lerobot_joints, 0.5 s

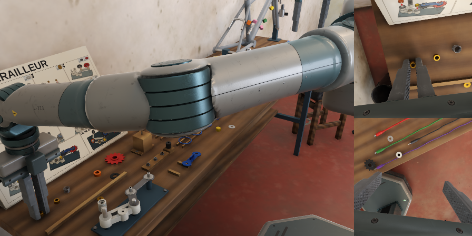R joints 112 95 -83 130 -72 113 -107, 327 -500 1009, 0 0 -100, -56 -83 0, 128. L joints 96 72 -110 67 98 -77 -6, 562 701 798, 0 0 -100, 0 -100 0, 12. Torso joints 609. Base. Camera -7 1002 1323, 49 -74 -46, -83 -55 0
{"right_j1.pos": 111.9, "right_j2.pos": 94.7, "right_j3.pos": -82.7, "right_j4.pos": 130.1, "right_j5.pos": -71.8, "right_j6.pos": 112.8, "right_j7.pos": -106.6, "right_grip.pos": 100, "left_j1.pos": 95.5, "left_j2.pos": 71.6, "left_j3.pos": -110.0, "left_j4.pos": 67.0, "left_j5.pos": 97.6, "left_j6.pos": -77.0, "left_j7.pos": -5.8, "left_grip.pos": 10, "t1.pos": 609.1, "forward.pos": 0.0, "left.pos": 0.0, "turn_left.pos": 0.0}

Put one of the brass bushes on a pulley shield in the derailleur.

{"right_j1.pos": 111.9, "right_j2.pos": 94.7, "right_j3.pos": -82.7, "right_j4.pos": 130.1, "right_j5.pos": -71.7, "right_j6.pos": 112.8, "right_j7.pos": -106.6, "right_grip.pos": 100, "left_j1.pos": 102.1, "left_j2.pos": 79.4, "left_j3.pos": -107.5, "left_j4.pos": 84.3, "left_j5.pos": 92.9, "left_j6.pos": -84.5, "left_j7.pos": 4.3, "left_grip.pos": 7, "t1.pos": 609.1, "forward.pos": 0.0, "left.pos": 0.0, "turn_left.pos": 0.0}
